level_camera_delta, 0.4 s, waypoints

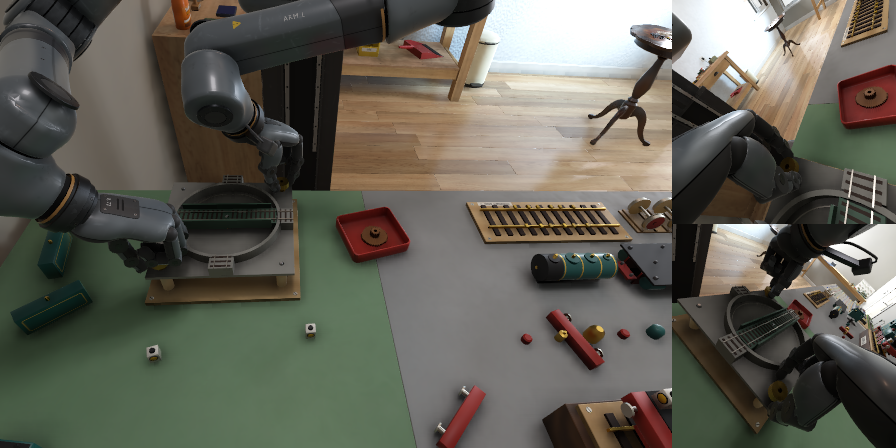R -212 432 336, 0 100 0, 93 0 37, 18, tips 17 23 124, 26 70 125, 6 44 75, -13 40 67. L -61 431 528, 0 100 0, -59 0 -81, 9, tips 21 -28 124, 25 -62 125, 6 -45 63, -14 -42 57. Base. Camera 510, 6 71 70, 100 -9 0

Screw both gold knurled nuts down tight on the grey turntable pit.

R500500500500501500500t500500500i500500500m500500500r500500500 L499500500500500500491t496485495i499516494m500500500r500500500 B500500500
